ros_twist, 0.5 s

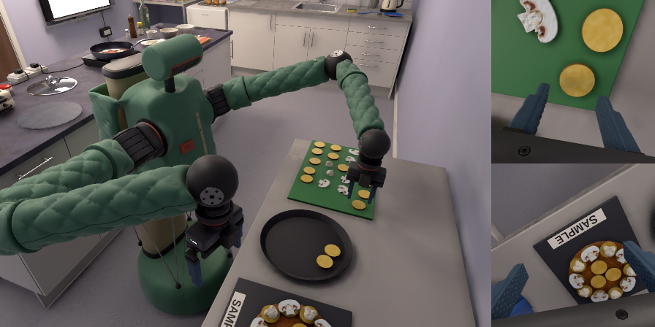R 643 -491 224, 0 0 -100, 8 100 0, 110. L 801 70 57, 0 0 -100, 98 18 0, 54. Camera 921 -825 775, -44 69 -58, 84 54 1

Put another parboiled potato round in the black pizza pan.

right_twist: {linear: {x: 0.000, y: 0.000, z: 0.000}, angular: {x: 0.00, y: 0.00, z: 0.00}}
right_gripper: {position: 0.110}
left_twist: {linear: {x: -0.001, y: 0.014, z: -0.002}, angular: {x: 0.01, y: 0.01, z: -0.01}}
left_gripper: {position: 0.054}
